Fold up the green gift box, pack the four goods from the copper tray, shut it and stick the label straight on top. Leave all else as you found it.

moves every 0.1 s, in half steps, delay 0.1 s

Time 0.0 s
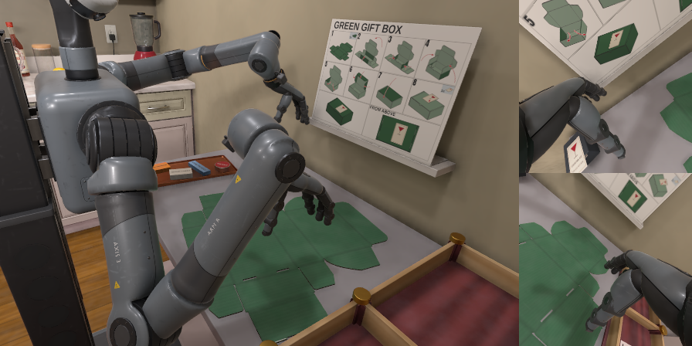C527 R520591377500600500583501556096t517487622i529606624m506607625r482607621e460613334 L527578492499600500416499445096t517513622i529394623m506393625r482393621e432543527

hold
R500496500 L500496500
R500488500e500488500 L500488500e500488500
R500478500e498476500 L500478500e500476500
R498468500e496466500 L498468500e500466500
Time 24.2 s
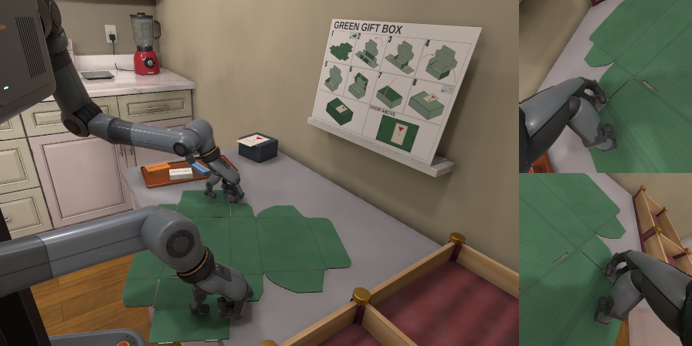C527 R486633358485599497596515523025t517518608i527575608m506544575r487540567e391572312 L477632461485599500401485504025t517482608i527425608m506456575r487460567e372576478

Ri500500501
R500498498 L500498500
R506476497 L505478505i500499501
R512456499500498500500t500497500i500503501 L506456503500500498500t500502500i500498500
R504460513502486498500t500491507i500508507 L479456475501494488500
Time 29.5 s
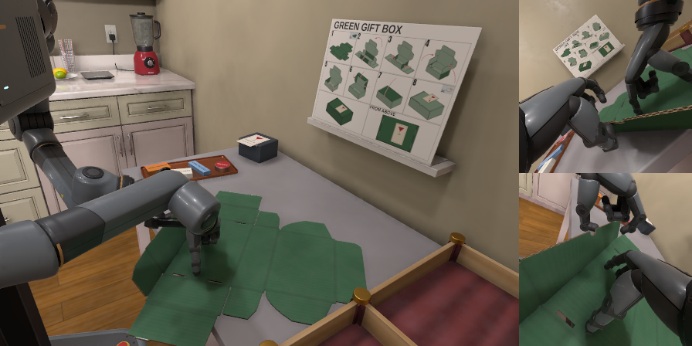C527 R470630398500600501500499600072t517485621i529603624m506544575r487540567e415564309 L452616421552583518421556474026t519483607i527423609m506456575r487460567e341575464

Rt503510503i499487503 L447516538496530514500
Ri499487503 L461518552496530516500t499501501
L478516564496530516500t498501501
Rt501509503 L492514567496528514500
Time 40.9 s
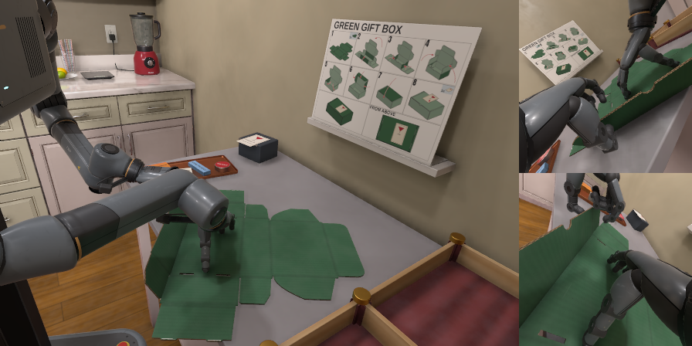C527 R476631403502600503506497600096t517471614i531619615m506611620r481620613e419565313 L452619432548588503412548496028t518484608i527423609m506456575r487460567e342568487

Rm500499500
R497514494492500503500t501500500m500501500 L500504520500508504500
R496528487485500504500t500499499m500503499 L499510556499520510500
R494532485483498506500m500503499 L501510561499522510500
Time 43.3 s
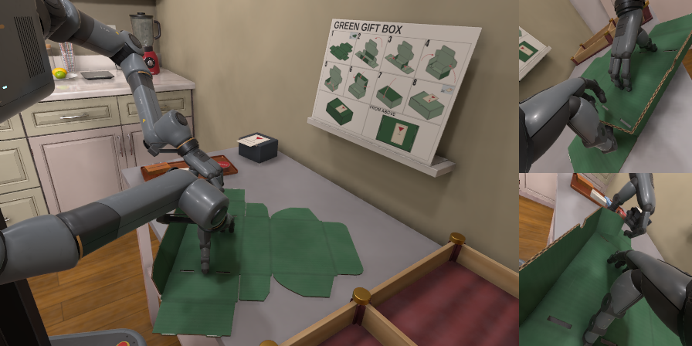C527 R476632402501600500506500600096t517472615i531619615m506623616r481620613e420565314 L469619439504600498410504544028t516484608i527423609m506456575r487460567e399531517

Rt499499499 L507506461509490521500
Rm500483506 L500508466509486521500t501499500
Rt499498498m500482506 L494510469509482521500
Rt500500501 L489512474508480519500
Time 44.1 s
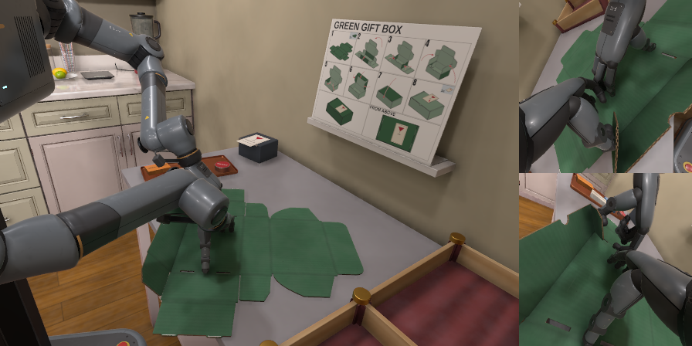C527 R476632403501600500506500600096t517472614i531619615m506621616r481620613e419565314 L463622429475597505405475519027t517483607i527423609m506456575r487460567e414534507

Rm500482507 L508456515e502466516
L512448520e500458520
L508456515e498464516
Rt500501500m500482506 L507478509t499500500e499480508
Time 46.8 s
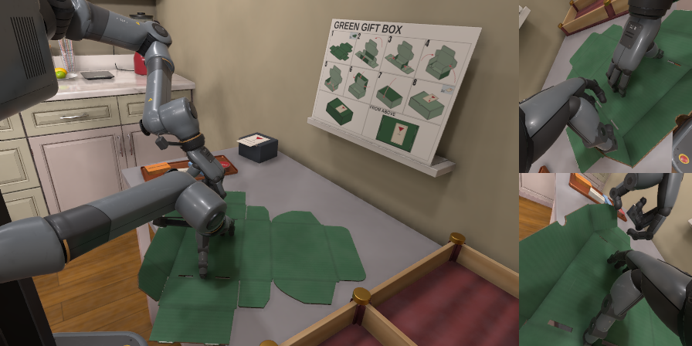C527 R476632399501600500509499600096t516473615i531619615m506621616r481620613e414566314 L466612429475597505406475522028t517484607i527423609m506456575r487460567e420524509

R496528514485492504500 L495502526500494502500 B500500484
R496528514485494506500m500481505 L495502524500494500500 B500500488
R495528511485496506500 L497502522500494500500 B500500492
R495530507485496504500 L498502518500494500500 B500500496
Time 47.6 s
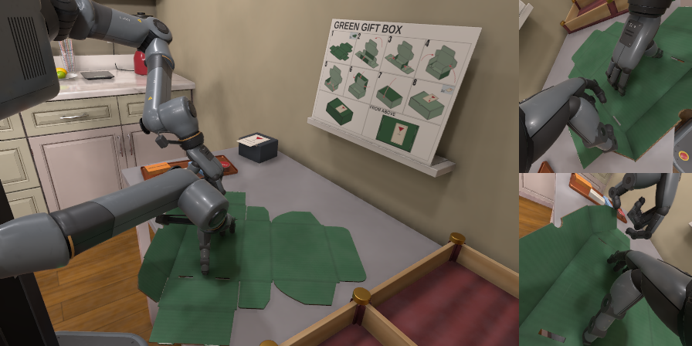C527 R477631401502600501507499600096t517473615i531619615m506611617r481620613e415566317 L465612432475597505405475519028t517484607i527423609m506456575r487460567e420522511

Rt499500500m500495505
Rt500502501m500499505
Rt500502501m500501504 L504502502
Rm500502503
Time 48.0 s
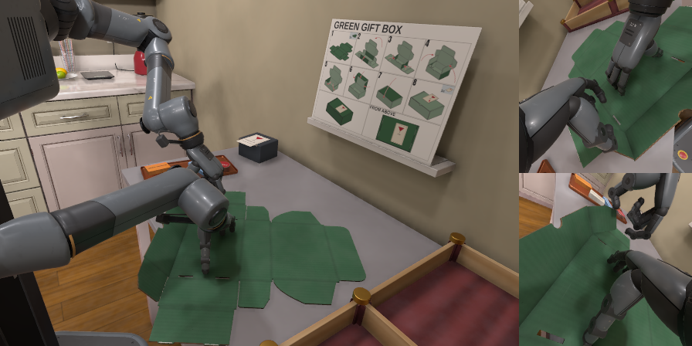C527 R476631402502600501507499600096t517474616i531619615m506614619r481620613e415566317 L465612432475597505405474519028t517484607i527423609m506456575r487460567e420521511

Rm500500503 L504502500
Rm500498503
R504502502500500500500 L504502502
hold
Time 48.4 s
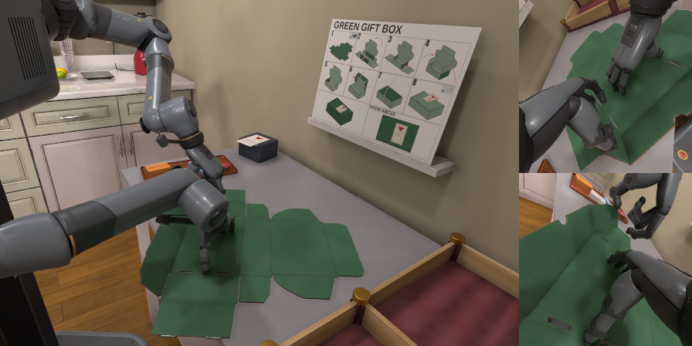C527 R476631402502600503507497600096t517473615i531619615m506619619r481620613e414567316 L465612433475597505405474519028t517484607i527423609m506456575r487460567e419521511

R504502500m500497501
Rm500502498
Rm500502497 L500500498
Rm500502497 Le492514501
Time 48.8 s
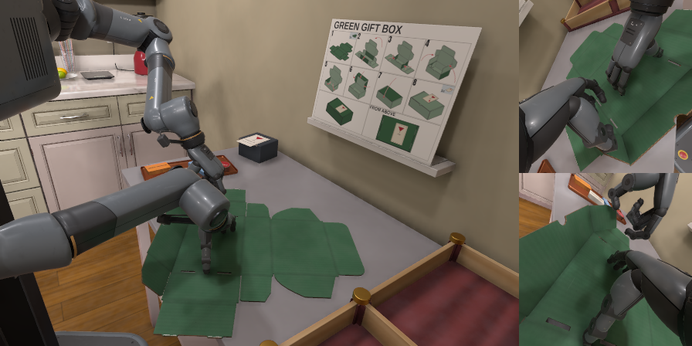C527 R477631402502600502507498600096t517473615i531619615m506618619r481620613e415566317 L465612433474597504405474519028t517484607i527423609m506456575r487460567e419521512

Le475536505
Le465552504
L498502502e460558501
Le456560499
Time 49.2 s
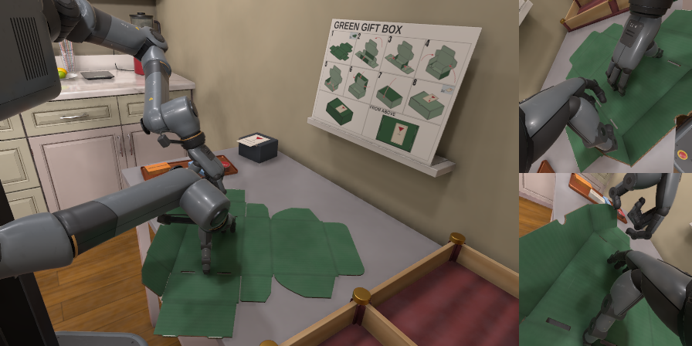C527 R477631402501600501507499600096t517473615i531619615m506620616r481620613e415566317 L465612433474597504405474519028t517484607i527423609m506456575r487460567e413531512

Le455562492
Le453564488
L498502500e452568480
Le451568474
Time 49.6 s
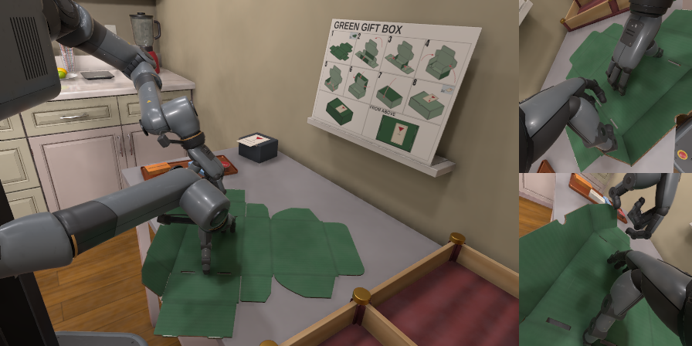C527 R477631402501600501507499600096t517473615i531619615m506620616r481620613e415566317 L465612433474597504405474519028t517484607i527423609m506456575r487460567e405542511

Le450568466
Le449568457
Le450566449
Le451564442
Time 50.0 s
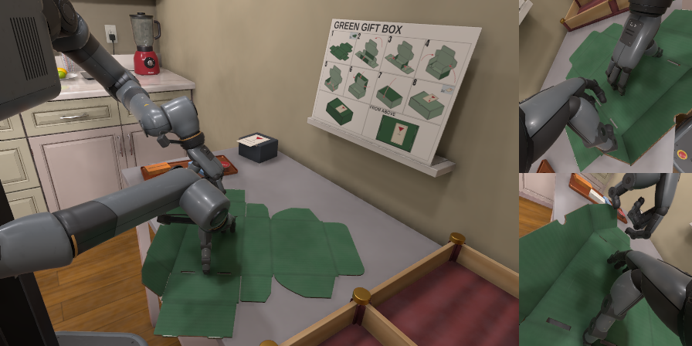C527 R477631402501600501507499600096t517473615i531619615m506620616r481620613e415566317 L465612433475597504405474519028t517484607i527423609m506456575r487460567e394557503

Le462548451
L498502500
hold
hold
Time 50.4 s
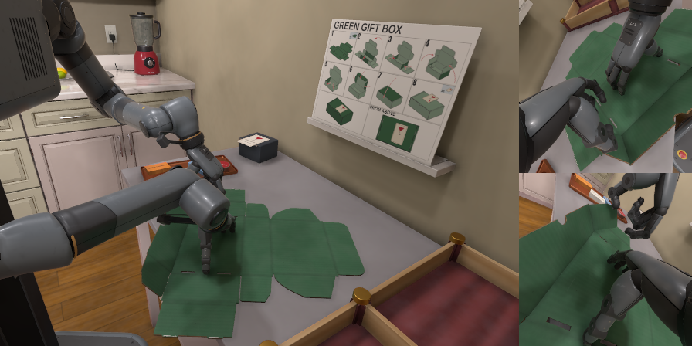C527 R477631402501600501507499600096t517473615i531619615m506620616r481620613e415566317 L465612433475597504405475518028t517484607i527423609m506456575r487460567e386566494

hold
L519492508498516498500
L536486519495530495500
L543484524493536495500
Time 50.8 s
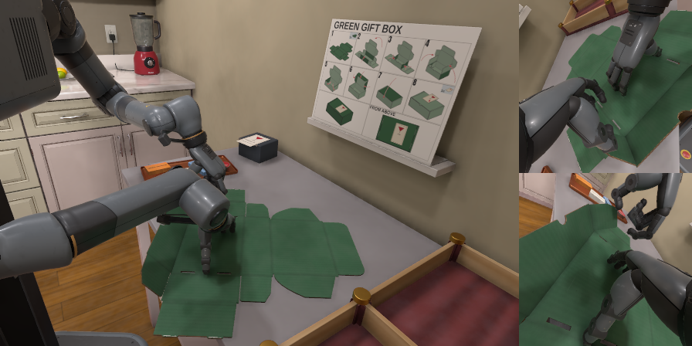C527 R477631402501600501507499600096t517473615i531619615m506620616r481620613e415566317 L468611434477597505407476526028t517484607i527423609m506456575r487460567e387565496

L541484525491536495500
L541486523491534493500
L539490523493534493500
L540494521493536493500
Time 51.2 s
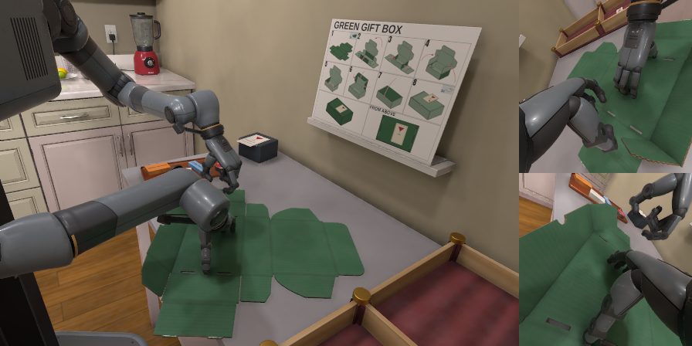C527 R477631402501600501507499600096t517473615i531619615m506620616r481620613e415566317 L477608439482598505416482552028t517484607i527423609m506456575r487460567e392559501

L542500519491536493500
L542506521491534493500
L542512521493534493500
L542514519493536493500
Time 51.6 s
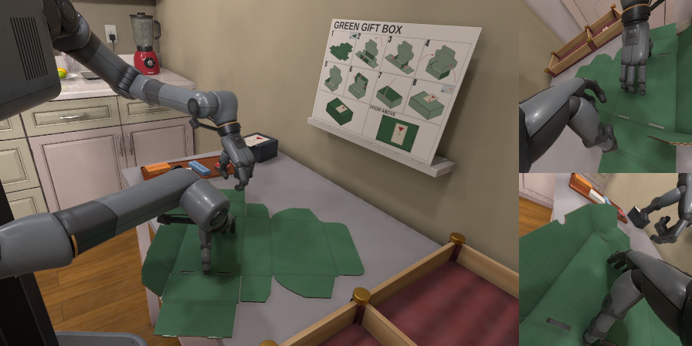C527 R477631402501600501507499600096t517473615i531619615m506620616r481620613e415566317 L488609444490599503435491576028t517484607i527423609m506456575r487460567e400553504

L540512517493536495500
L540512519493536495500
L540516521493536493500
L534520520493534493500
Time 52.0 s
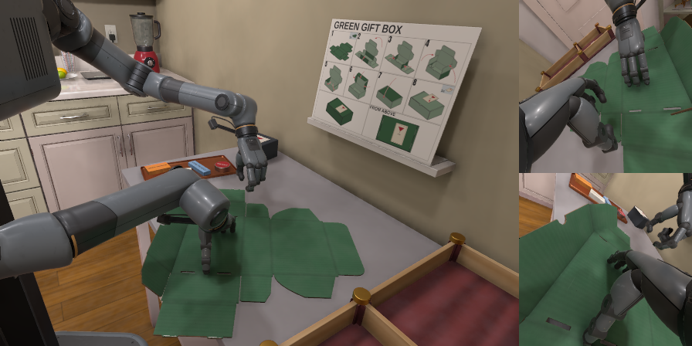C527 R477631402501600501507499600096t517473615i531619615m506620616r481620613e415566317 L496612448493600500455497589028t517484607i527423609m506456575r487460567e407551502

L528524518493534493500
R500504500 L520532517493536493500
R500508500 L512540518493536493500
L508548517493532493500
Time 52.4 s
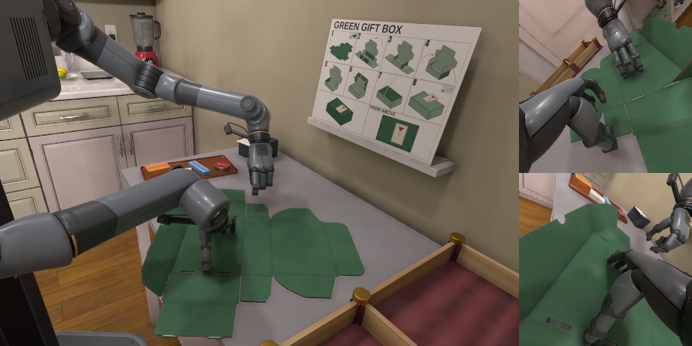C527 R477632402502600501507499600096t517473615i531619615m506620616r481620613e415566317 L502618452498600494481505598028t517484607i527423609m506456575r487460567e416551497

L504550513495526495500
Rm500500501 L501550506498516498500
L502546502500506498500
L502538502
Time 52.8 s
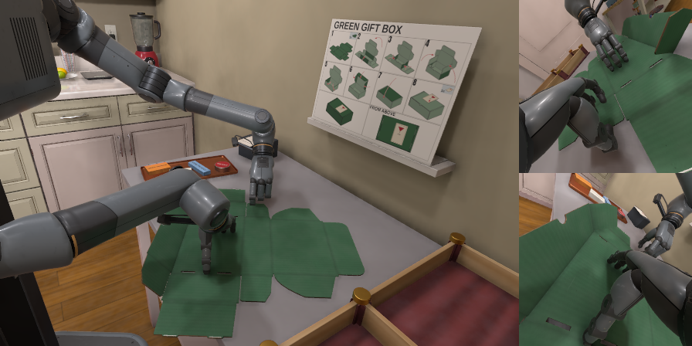C527 R477632402502600501507499600096t517473615i531619615m506620616r481620613e415566317 L502629454500600491497509600028t517484607i527423609m506456575r487460567e423552489

L500528500
R498508500 L499514492
L500508486
L500508482
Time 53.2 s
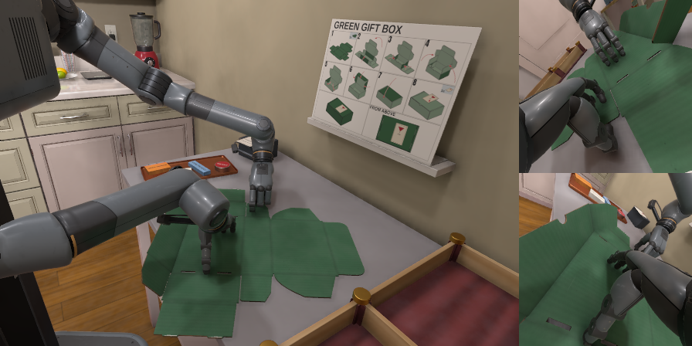C527 R477632402502600501507499600096t517473615i531619615m506621617r481620613e415566317 L503633453501600492497508600028t517484607i527423609m506456575r487460567e425553485

L500506480
L500496486
L499486490
L499476490t500499500
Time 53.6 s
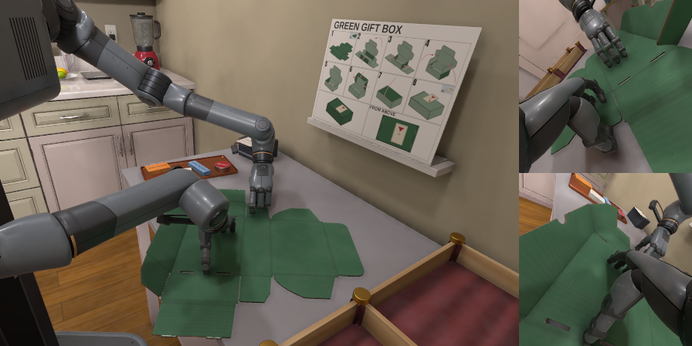C527 R477632402502600501507499600096t517473615i531619615m506620617r481620613e415566317 L503632451500600492497508600029t517485608i527423609m506456575r487460567e424554485

L499472488
L500470486t501498500
Rt499501501 L500470484t501498499
L500472480
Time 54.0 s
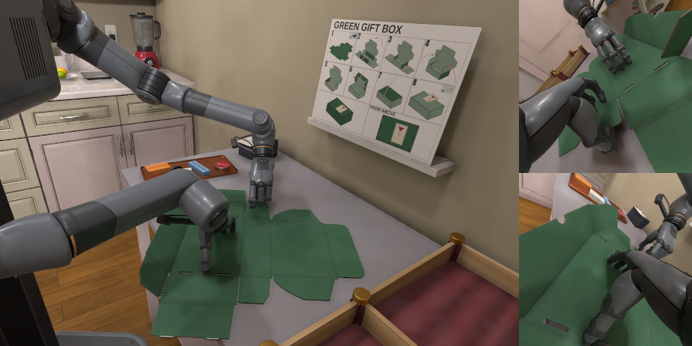C527 R477632402502600501507499600096t517473615i531619615m506620617r481620613e415566317 L502626448500600491497509600028t517484608i527423609m506456575r487460567e422553488

L500476482
Rt499500500 L500480482
Rt499500499 L502484484t500501500
Rm500499501 L501490488
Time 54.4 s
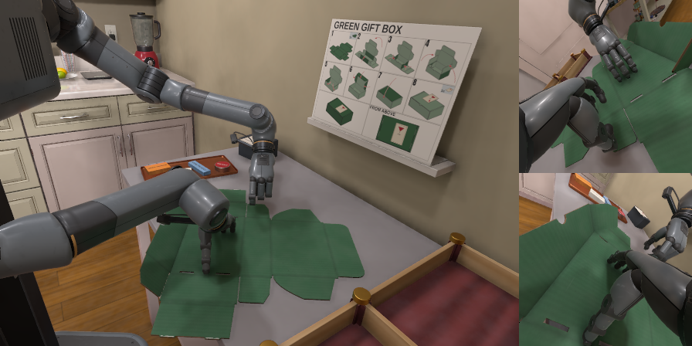C527 R477632402502600501507499600096t517474616i531619615m506621617r481620613e415566317 L502621444500600491497509600027t517483608i527423609m506456575r487460567e422553489

hold
Rm500498501
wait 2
Rm500497501
Rt500499499 L500500500
Rm500496501
hold
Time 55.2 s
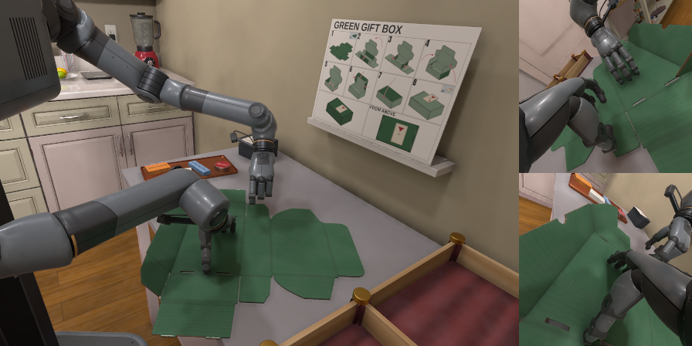C527 R477632402502600501507499600096t517474616i531619615m506621616r481620613e415566317 L502620443500600491497509600028t517484608i527423609m506456575r487460567e422553490

hold
R498514498m500496501 L503514525496500500500
R498518498 L504526549494500499500
R498518498t500499499 L505534555494500501500
Rm500495502 L506536547494500501500
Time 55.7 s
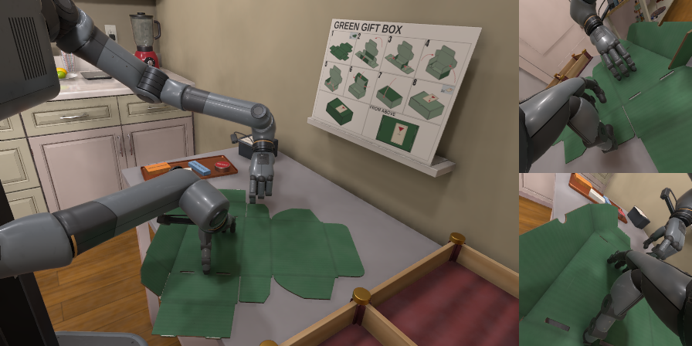C527 R477632402502600501507499600096t517474616i531619615m506621616r481620613e415566318 L503623448501599489497511599028t517484608i527423609m506456575r487460567e422553489

Rt500499499 L505534527
L505532511
Rt499499499m500495503 L502530502
L502526500
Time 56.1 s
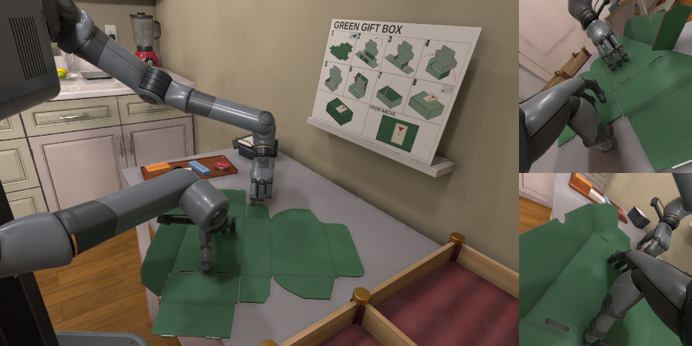C527 R477632402502600501507499600096t517473615i531619615m506621615r481620613e415566318 L503631455500599486497514599028t517484608i527423609m506456575r487460567e426553485

hold
L502508500
Rm500495503
Lt499500500
L500508498
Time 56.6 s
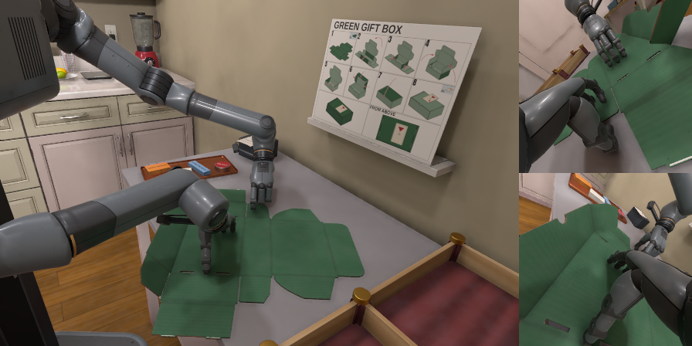C527 R477632402502600501507499600096t516473615i531619615m506620616r481620613e415567318 L503633455501599487497513599028t518484607i527423609m506456575r487460567e426553484

Rt500500499 L501508492502502500500
L502508484504502500500t498500501
L503508478504500500500
L503506478504500500500
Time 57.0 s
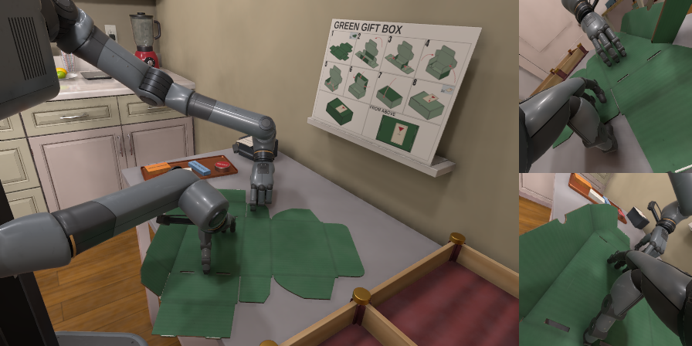C527 R477632402502600501507499600096t517474616i531619615m506621617r481620613e415567317 L503633453501599489498511599028t517484607i527423609m506456575r487460567e426553484

L502498486500500500500
Rt500498499m500494502 L501490494494500501500
L502482498490500501500
L502478496488500501500t501500499
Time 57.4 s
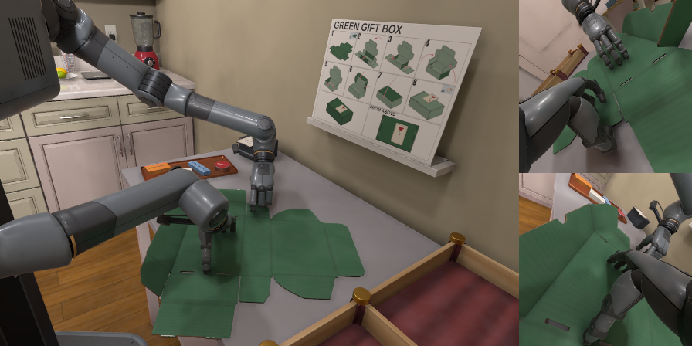C527 R477632403502600501507498600096t517473615i531619615m506620617r481620613e415567317 L503631450500599487497513599028t516485609i527423609m506456575r487460567e425554485

L501476492486500500500
L501478490486500500500t501499499
L501486492490500501500e499494506
Rt500501500 Lt501498499
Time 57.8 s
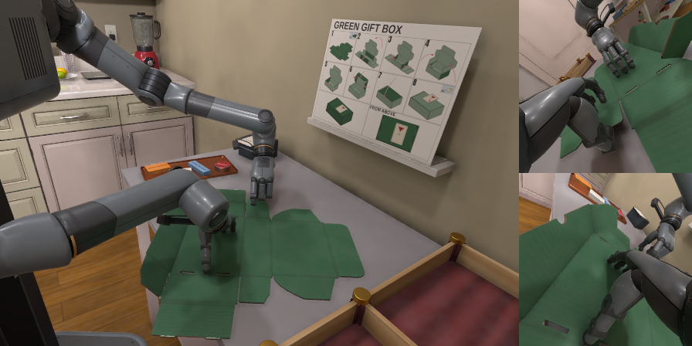C527 R477632402502600502507498600096t517472615i531619615m506619617r481620613e415567317 L503626449501598479497521598029t517485608i527423609m506456575r487460567e424554486

L502502496
hold
Rt500501500m500496502 L503504504502500500500
L502510518506500501500t500501500
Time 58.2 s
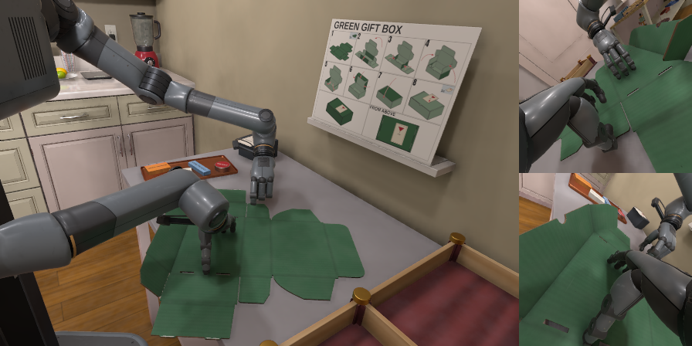C527 R477632402502600501507498600096t517473615i531619615m506620616r481620613e415566317 L503626448500598478497522597027t517483607i527423609m506456575r487460567e425553486

L502516531512500499500
L503524527514500500500
L504528515512500501500
L503528506
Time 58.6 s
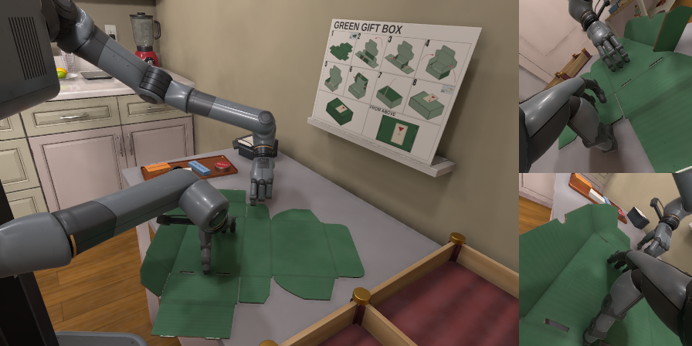C527 R477632402502600501507499600096t517474615i531619615m506620616r481620613e415566317 L503630454500599486497514599028t517484607i527423609m506456575r487460567e425552486

L502522500502500500500
Rm500495503 L501514492
L502506484
L500506480
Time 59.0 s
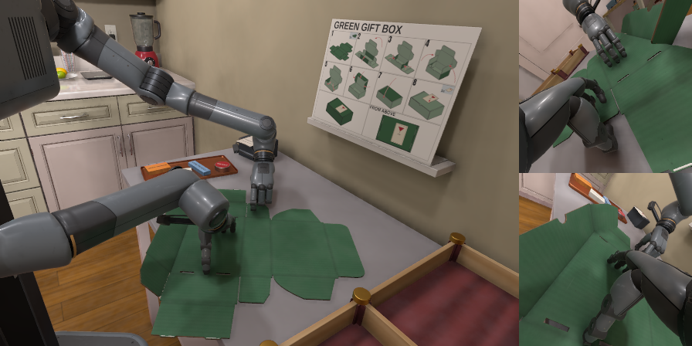C527 R477632402502600501507499600096t517474616i531619615m506621616r481620613e415566317 L503633453500599488497512599028t517484607i527423609m506456575r487460567e426553484

L502504480
L501498488494500499500
L503488494486500500500
L502480496480500500500t500499500
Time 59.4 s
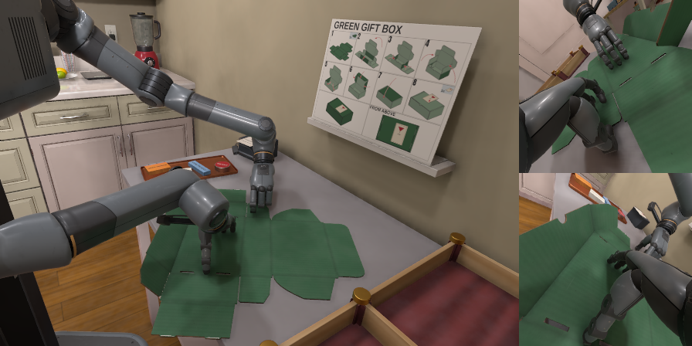C527 R477632402502600501507499600096t517474616i531619615m506621617r481620613e415566317 L503632450501599485498515599028t517485608i527423609m506456575r487460567e426553483

Rt499499499 L503478494476500499500
R498520498 L501476492474500501500
L501470490470500500500t500499500
Rm500495502 L502470486468500500500
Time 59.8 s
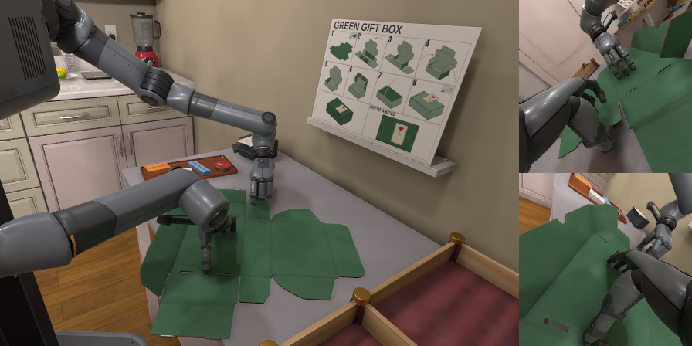C527 R477632402502600502507498600096t517473615i531619615m506620617r481620613e415566317 L503626449501595468497532595029t517485608i527423609m506456575r487460567e426553483

L502472484466500500500
L500476480466502500500t501498500
L501480476468502500500
Rm500497502 L500490482480500500500
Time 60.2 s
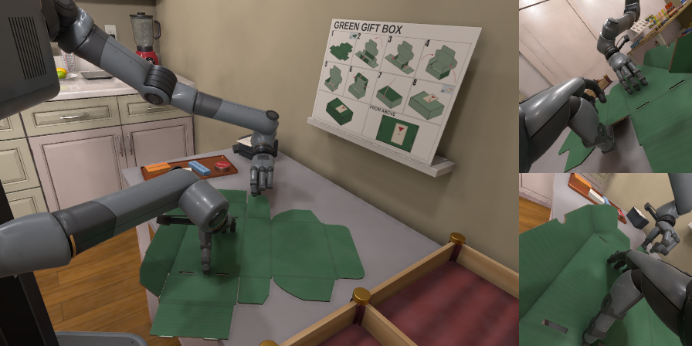C527 R477632402502600502507498600096t518473615i531619615m506619617r481620613e415566317 L503619445502583444498556583028t517484608i527423609m506456575r487460567e432550479

Rt498501500 Lt501499500
L502500502498500502500
hold
Rm500497502 L504502500
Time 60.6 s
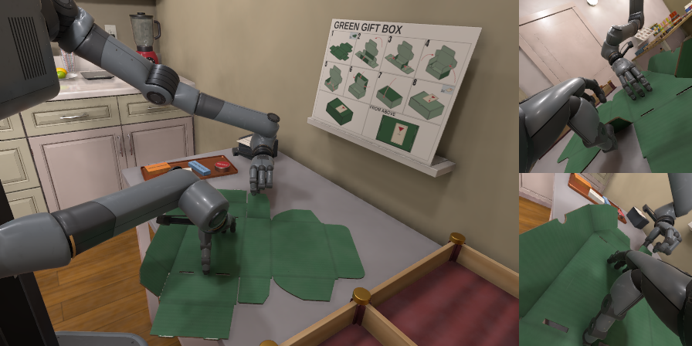C527 R477632402502600501507498600096t517473615i531619615m506620617r481620613e415566317 L503618444501581441498559581027t518484608i527423609m506456575r487460567e432550478

Rt498500500
hold
hold
hold
Rm500498501 Lt500500499
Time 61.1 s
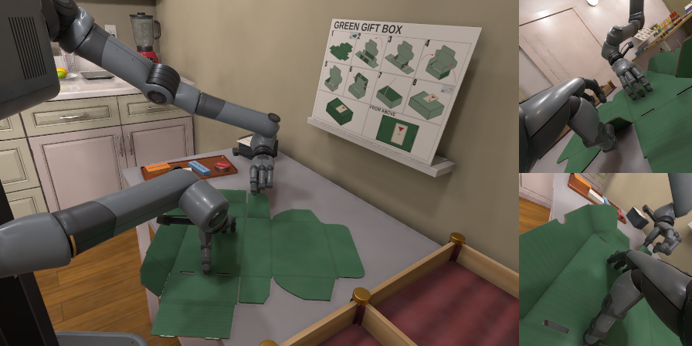C527 R477632403502600502507498600096t516472615i531619615m506619617r481620613e415566317 L503618444501581441498559581027t518484608i527423609m506456575r487460567e433550477

Rt499502500 L504504500
Rt499502501
Lt499500500
Rm500497502
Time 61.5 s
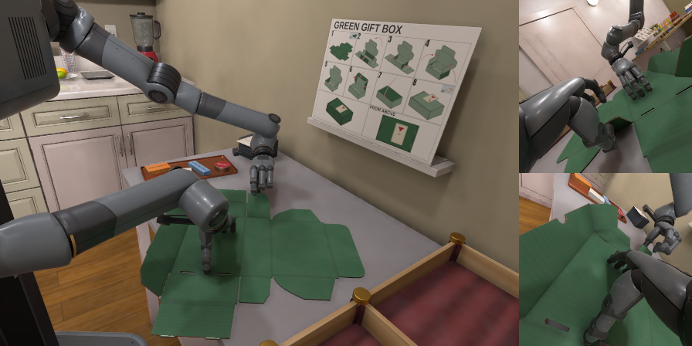C527 R477632402502600501507499600096t516474615i531619615m506620616r481620613e415566317 L503619444501581441498559581027t518483607i527423609m506456575r487460567e434549477

Rt500501500
L503504504508500501500
Rm500498502 L506508515518500500500
L505512523526500499500
L505512523528500501500t500501500
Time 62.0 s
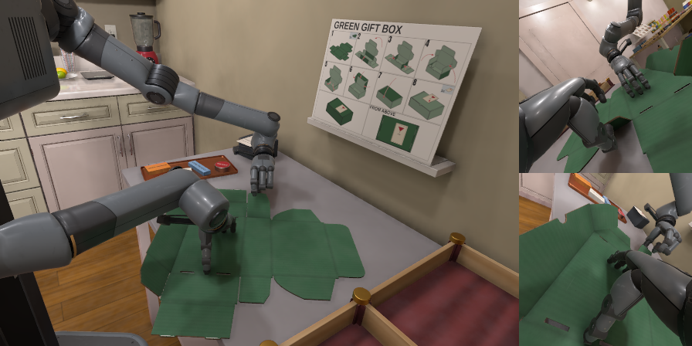C527 R477632402502600501507499600096t516475616i531619615m506621616r481620613e415566317 L504619446501584446498554584027t517484607i527423609m506456575r487460567e431550479

L505516521528500501500
Rm500496502 L506524519528500501500e494496517
Rt500498499 L504538515528500501500
Rm500495502 L505552511526500501500
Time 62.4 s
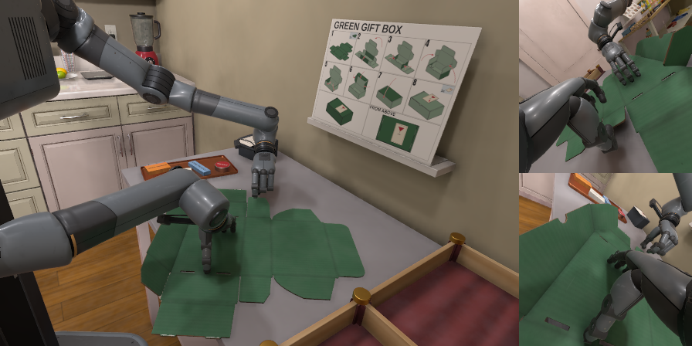C527 R477632402502600501507499600096t516475616i531619615m506621616r481620613e415566317 L504624452500595468498532595028t517484607i527423609m506456575r487460567e428551484

L503548492518500500500
Rt500498499m500495502 L502524464508500499500
Rt500498499 L502502454
Rt500498499 L501488462
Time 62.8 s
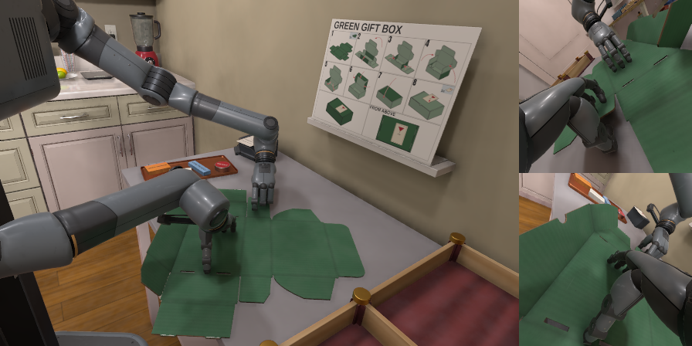C527 R477632402502600501507499600096t517474616i531619615m506621616r481620613e415566317 L504632449500598479498521598028t517484608i527423609m506456575r487460567e428552481

Rm500495502 L502474470
L501462472494500501500
L502460466488500501500
L503466458484500500500t500499500
